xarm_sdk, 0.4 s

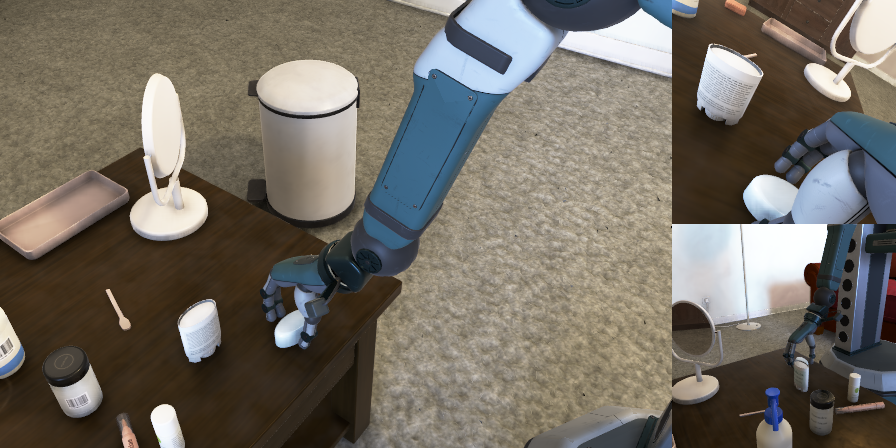R 125 -598 22, 19 -4 -98, -19 -98 0, 50, tips 15 15 125, 21 79 125, 4 79 125. Camera 525 -223 683, -61 -45 -66, -60 80 0
arm.set_servo_cartesian([124.6, -598.4, 22.0, 179.8, -11.5, -10.9])
arm.set_gripper_position(439)
arm.move_thumb(15.4, 14.5, 124.7)
arm.move_index(21.1, 79.0, 125.2)
arm.move_middle(4.1, 79.1, 125.5)

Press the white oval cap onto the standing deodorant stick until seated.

arm.set_servo_cartesian([119.5, -596.4, 21.6, 180.0, -11.2, -11.2])
arm.set_gripper_position(399)
arm.move_thumb(15.4, 19.0, 124.8)
arm.move_index(21.1, 76.0, 125.2)
arm.move_middle(4.1, 76.1, 125.5)
